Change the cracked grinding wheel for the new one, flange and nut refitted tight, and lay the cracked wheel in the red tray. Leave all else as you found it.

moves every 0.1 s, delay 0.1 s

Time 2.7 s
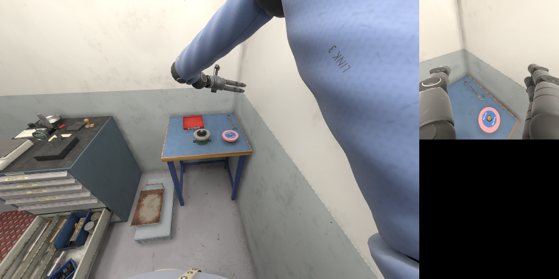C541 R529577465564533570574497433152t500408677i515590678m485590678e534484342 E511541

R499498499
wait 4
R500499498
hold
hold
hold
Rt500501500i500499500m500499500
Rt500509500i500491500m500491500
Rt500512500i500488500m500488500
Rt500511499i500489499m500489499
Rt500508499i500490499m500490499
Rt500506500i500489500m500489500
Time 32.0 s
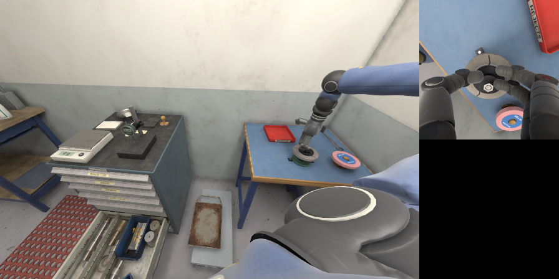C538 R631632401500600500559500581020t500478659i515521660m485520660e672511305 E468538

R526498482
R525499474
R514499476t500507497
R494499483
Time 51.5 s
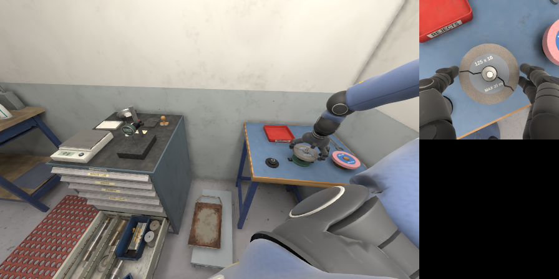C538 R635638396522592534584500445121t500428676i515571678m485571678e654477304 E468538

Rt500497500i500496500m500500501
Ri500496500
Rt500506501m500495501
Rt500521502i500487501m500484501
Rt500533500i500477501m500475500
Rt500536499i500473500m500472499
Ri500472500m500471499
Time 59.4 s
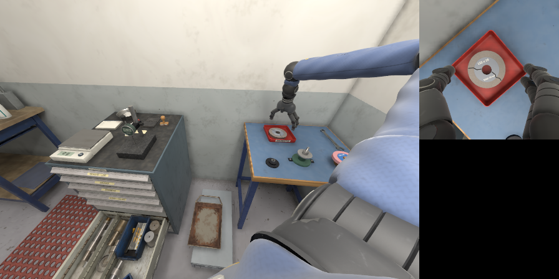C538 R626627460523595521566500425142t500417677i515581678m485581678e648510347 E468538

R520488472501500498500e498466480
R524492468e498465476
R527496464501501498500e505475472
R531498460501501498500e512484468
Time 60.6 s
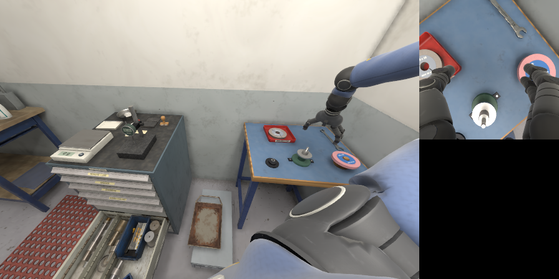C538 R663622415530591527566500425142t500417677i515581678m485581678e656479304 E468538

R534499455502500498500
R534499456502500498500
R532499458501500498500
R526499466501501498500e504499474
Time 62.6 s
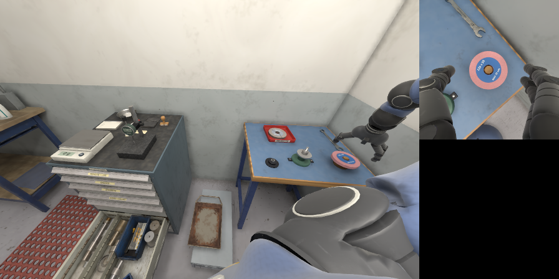C538 R686622386536588531566500425140t500418677i515580678m485580678e656471278 E468538

R501522502t500506502i500496501m500496501
R502528502t500500499i500499500m500499500
R503530502t500505501i500495501m500495501
R503527502t500498499i500501499m500501499
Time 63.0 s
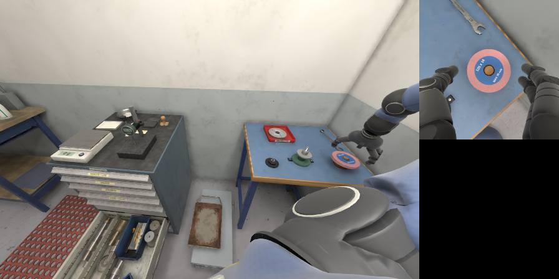C538 R687631387535588531566500425129t500424678i515576679m485576679e659476283 E468538

R502522502
R501517502t500497499
R501514501
R501511501
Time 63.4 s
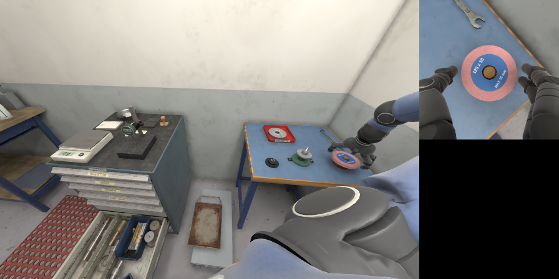C538 R688641388535588531566500425131t500423677i515576678m485576678e662482288 E468538

Re505510505
R500501499
hold
R499499499
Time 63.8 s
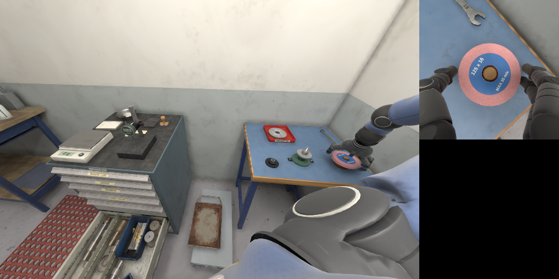C538 R689645388535588531566500425132t500422676i515577678m485577678e663485289 E468538

Rt500506500i500496500m500496500
Rt500507500i500495500m500495500
Rt500505500i500495500m500495500
Ri500495500m500495500
Ri500495500m500495500
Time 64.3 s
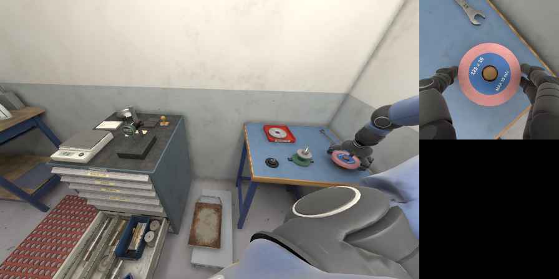C538 R689645388536588531566500425121t500428676i515571678m485571678e663485289 E468538

Rt500496500i500495500m500499500
Rt500509502i500492501m500491501
R499498500t500524502i500482502m500481502
Rt500535500i500474501m500473501
Ri500474501
Rt500536499i500472500m500472500
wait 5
R499497499
R499492499
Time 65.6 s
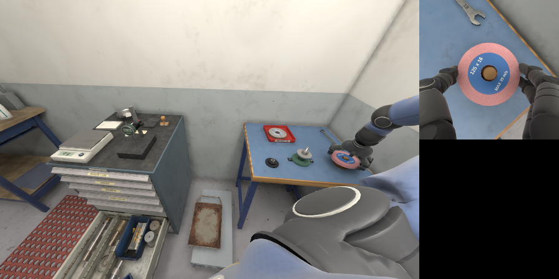C538 R689645389535588531566500425116t500429677i515567678m485568678e663485289 E468538

R499485499
R499479499
R499475499
R499469499
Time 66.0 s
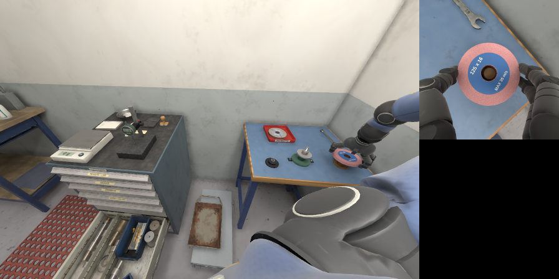C538 R689640388536588531566500425116t500429677i515567678m485568678e662482287 E468538

R497465500e494488489
R488465501500498500500
R476470502500496500500
R466480505500495500500
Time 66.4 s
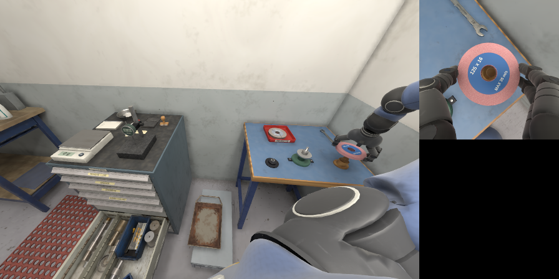C538 R686627389535588531567500426115t500429677i515567678m485568678e658475282 E468538

R458492506500494500500
R456498506499494500500
R456499506499494500500
R455498506500494501500
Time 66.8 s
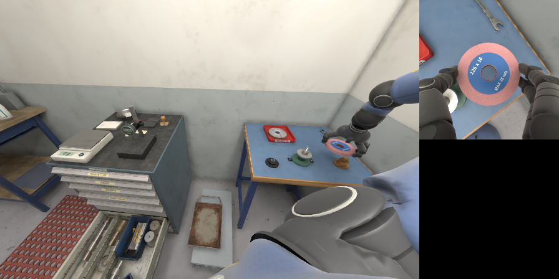C538 R669624391533588533573499432115t500429677i515567678m485567678e656471283 E468538

R455498505500494501500e503507510
R456497505500493500500e503507512
R455498505501493500500e501506515
R457498505501494500500e500505516
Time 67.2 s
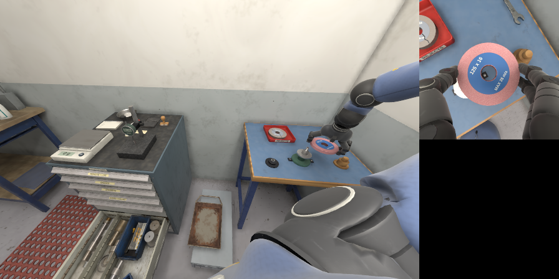C538 R651624394529589536579499439115t500430677i515567678m485567678e655472287 E468538

R459498505500494501500
R470500504500496500500
R481503501500497500500
R490502500
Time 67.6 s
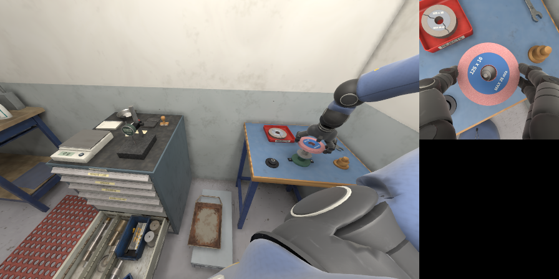C538 R636625396527588538583499444115t500430677i515567678m485567678e655473294 E468538

hold
hold
hold
hold
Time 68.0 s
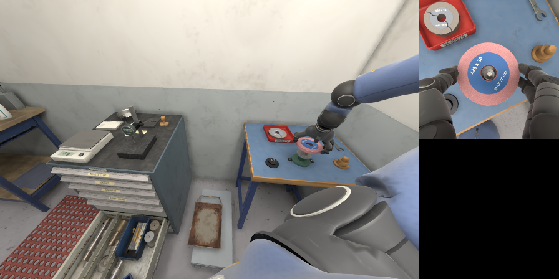C538 R635626396526588539584499445115t500430677i515567678m485567678e655474295 E468538

hold
R500498498
hold
R500497498
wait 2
R499505497
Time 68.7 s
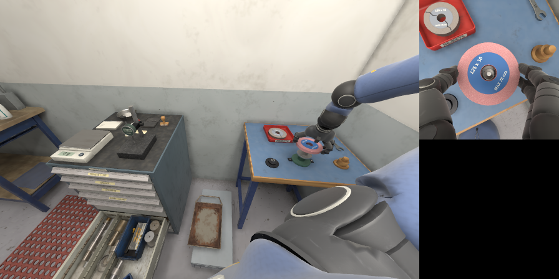C538 R635626396526588539584499445115t500430677i515567678m485567678e655474295 E468538

R500514497501500500500
R500520497
R500520498
R499516498
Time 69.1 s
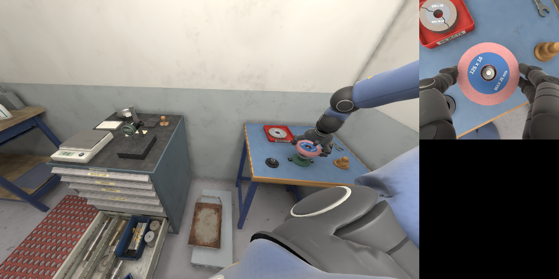C538 R635631396526588539584500445115t500430677i515567678m485567678e657477297 E468538

R498511499
R499508499
R499506498
R500503498
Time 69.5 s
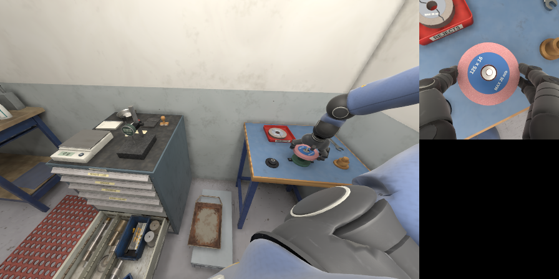C538 R635638396526588539584500445115t500429677i515567678m485567678e658481301 E468538

hold
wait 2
R499499499t500518501i500486501m500486501
Rt500499500i500500501m500500501
Rt500498500i500501500m500501500
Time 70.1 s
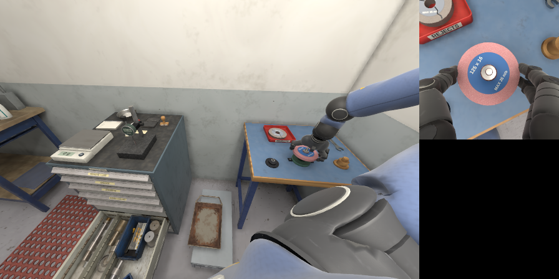C538 R635639396526588539584500445116t500429677i515567678m485567678e659482302 E468538

R499498499t500498500i500502500m500502500
R499494498t500497500i500503500m500503500
R499487498t500493500i500508500m500508500
R499479497t500495500
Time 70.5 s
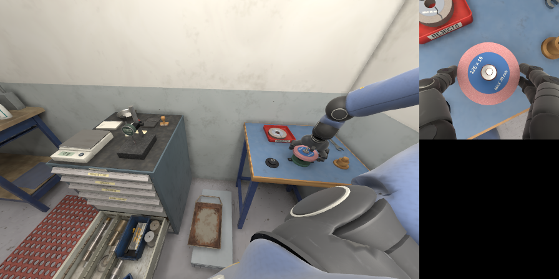C538 R635639395526588539584500445122t500426677i515570679m485570678e659482302 E468538

R498475497
R498478497
R498484498t500501500
R499491498
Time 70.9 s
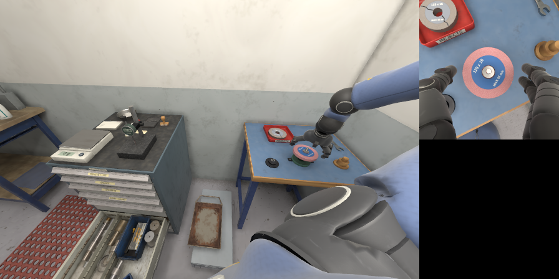C538 R635630395526588540584500445134t500421677i515577679m485577679e656476297 E468538

hold
hold
hold
R492498499498499501500t500508500i500493500m500493500
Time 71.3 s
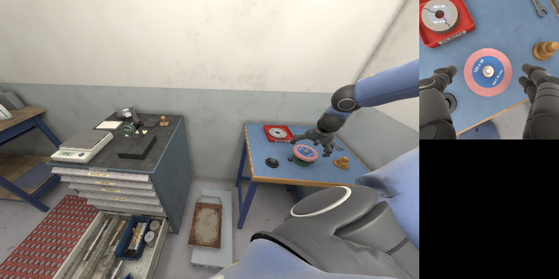C538 R635628395526588539584500445133t500421677i515577679m485577678e656475295 E468538

R484496498495498502500t500512500i500489500m500489500
R473495498492497503500i500490500m500489500
R464494498489496505500t500507500i500489500m500489500
R458494498487495506500t500504500i500489500m500489500
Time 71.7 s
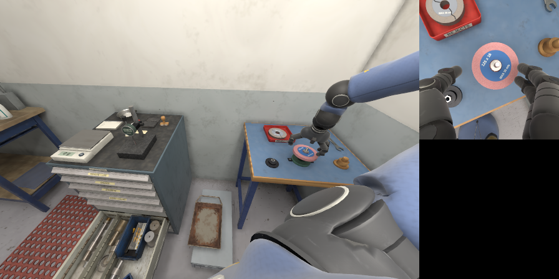C538 R626627394522592533585498448111t500433677i515567679m485566678e654474298 E468538

R456493498487494507500t500504500i500489500m500489500
R454493497487494507500t500506500i500489500m500489500
R454493497486494507500t500508500i500489500m500489499
R455497498486494508500t500509500i500489495m500488494
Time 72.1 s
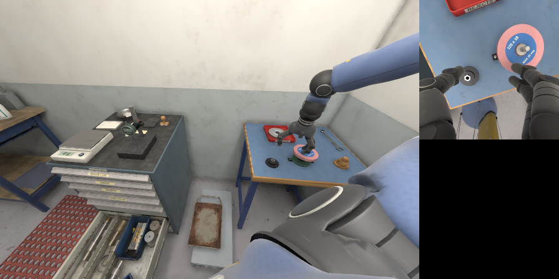C538 R608625393511598517590497456092t500438677i515553679m485553678e652475307 E468538

R457502498487494508500t500509500i500488489m500488489
R467514498491495507500t500508499i500488484m500491487
R478524498494497505500t500510494i500496492m500496492
R490524498t500512489i500497494m500497494
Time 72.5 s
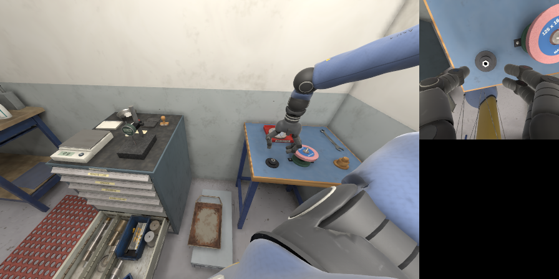C538 R593629392501600501593499463065t500449676i515536665m485538666e651481319 E468538

R497517498t500512485
R499508498t500511495i500495496m500495497
Rt500498501i500500499m500500499
Rt500499498
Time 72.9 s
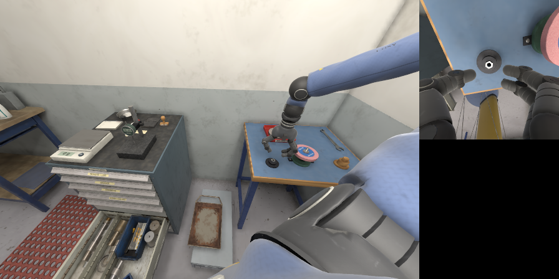C538 R591636391500600500593500463047t500464664i515534661m485534661e652487324 E468538

Rt500503497i500498499m500498499
R500499500t500500498i500501500m500501500
R500505499t500500497
R499513499t500499498i500502501
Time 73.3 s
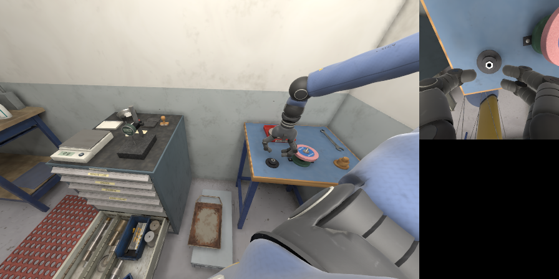C538 R591636392500600500593500463048t500464663i515534661m485534661e652487325 E468538

R499521499t500500498
R499526499
R500526499
R499525498
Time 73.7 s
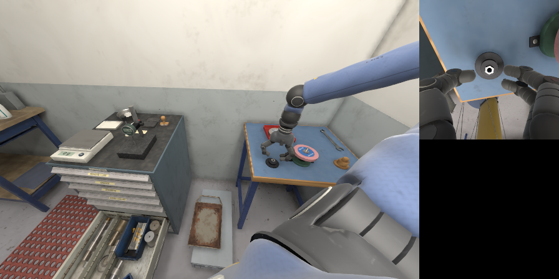C538 R591646392500600500593500463049t500463660i515535662m485535661e653493329 E468538

R500519498
R499513498
R500508499
R499506499
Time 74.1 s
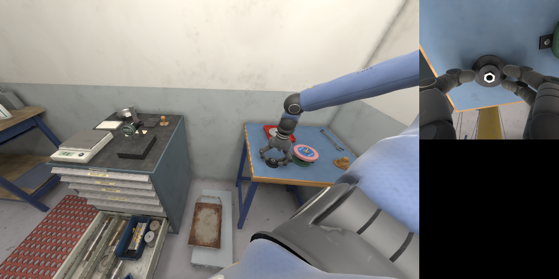C538 R591654392500600500593500463050t500463660i515535662m485535661e654500333 E468538

R500503499
hold
R500500499
hold
Rt500504499i500496499m500496499
R500500499500499500500t500505499i500495499m500495499
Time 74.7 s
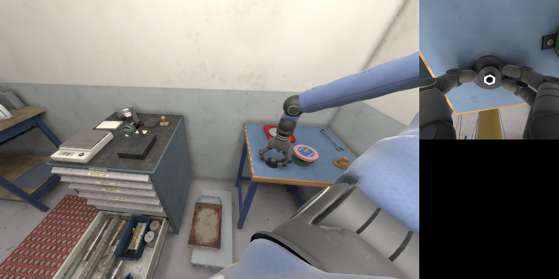C538 R591655392500600500593500463049t500463660i515535661m485535661e655502334 E468538

hold
R499500499t500504500i500495500m500495500
Rt500506500i500495500m500495500
R500501498t500501500i500495500m500495500
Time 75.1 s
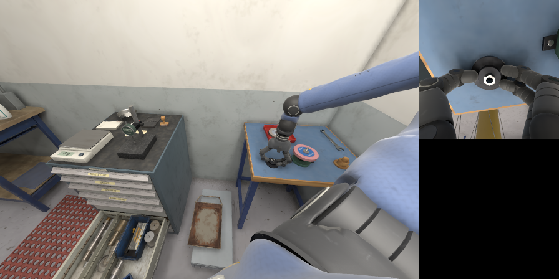C538 R591655392500600500593500464040t500468659i515530660m485530660e655502334 E468538

Ri500499500m500501500
Rt500506497i500495498m500494498
Rt500514494i500490496m500489496
Rt500520491i500486494m500484494
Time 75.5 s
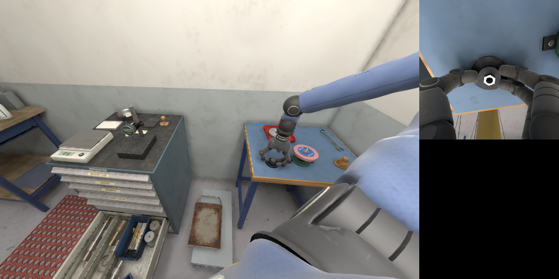C538 R591656392500600500593500464036t500469658i515527660m485529660e655502334 E468538

Rt500518492i500486494
Rt500519492i500485494
R500499499500501500500
R500493499
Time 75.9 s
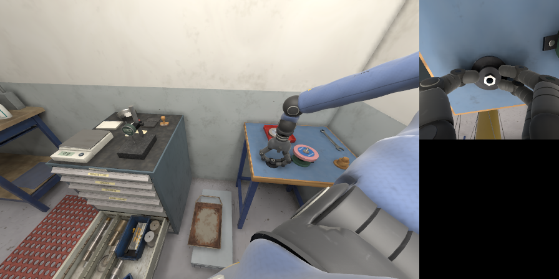C538 R591656392500600500593500464034t500471658i515527659m485528659e655502334 E468538

R500485499
R499472499i500484493m500483493
R499461498
R499454498
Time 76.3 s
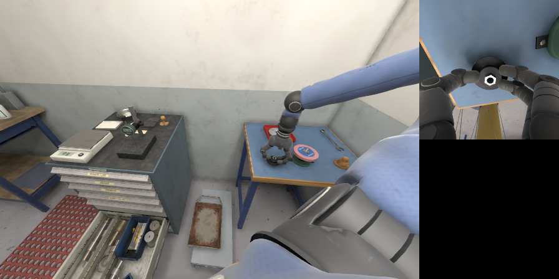C538 R591649391500600500593500463033t500472658i515527660m485528660e654498331 E468538

R499453498
R502454500
R508459501
R520470502e497480479
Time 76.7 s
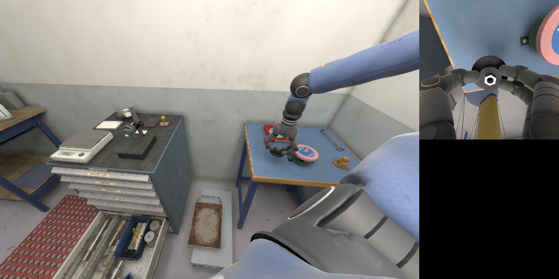C538 R592630392500600500593500463033t500472658i515527660m485528660e652485323 E468538

R531482502e499486481
R537491503e502492483
R538496503e503496487
R538498503e503497489
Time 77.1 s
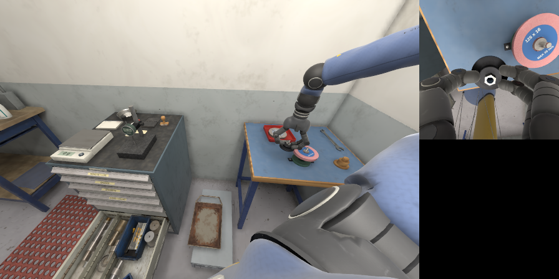C538 R605624394500600500593500463033t500472658i515527660m485528660e651478314 E468538

R538497503
R537497502
R537497502
R537497503
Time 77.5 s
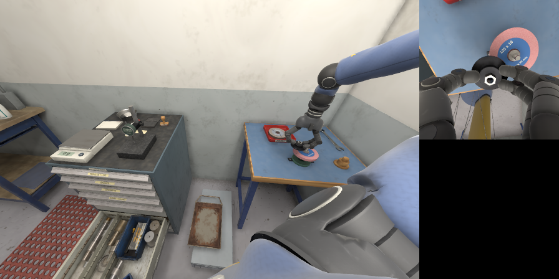C538 R620624395500600499593500463033t500472658i515527660m485528660e652476309 E468538

R536498503
R529500502
R519502500
R509501499
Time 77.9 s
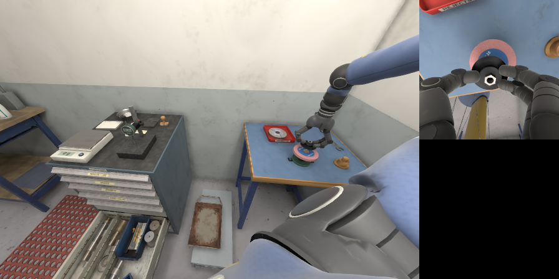C538 R634625397500600499593500463033t500472658i515527660m485528660e653476306 E468538

R503499499
hold
hold
R499501499500500499500
R498506500499500498500
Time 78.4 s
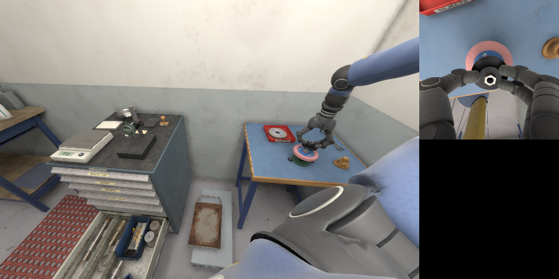C538 R636626397500600500593500463033t500472658i515527660m485528660e653476306 E468538

R498509500
R499510500
R500510498
R499509498
